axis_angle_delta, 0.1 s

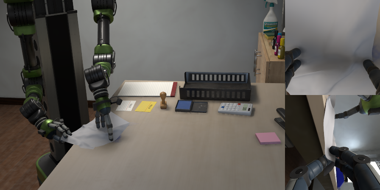R 584 -250 5, 94 34 0, 0 0 100, 0, tips 0 -5 145, 12 3 147, -12 3 147. L 665 -109 15, 0 0 -100, 99 -14 0, 115, tips 0 67 146, 12 -65 147, -12 -66 146. Camera 1964 -700 714, -80 48 -36, 53 84 -6

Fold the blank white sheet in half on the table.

right position: 1.8 -1.4 0.0; rotation: 0.01 0.01 1.00 7.0; thumb: 0.0 1.5 -0.8; index: 0.0 -1.3 -0.7; middle: 0.0 -1.3 -0.6
left position: -0.3 -0.2 -0.3; rotation: 0.03 0.06 1.00 8.5; gripper: 11.3; thumb: 0.0 -0.1 0.0; index: 0.0 0.2 0.1; middle: 0.0 0.0 0.0
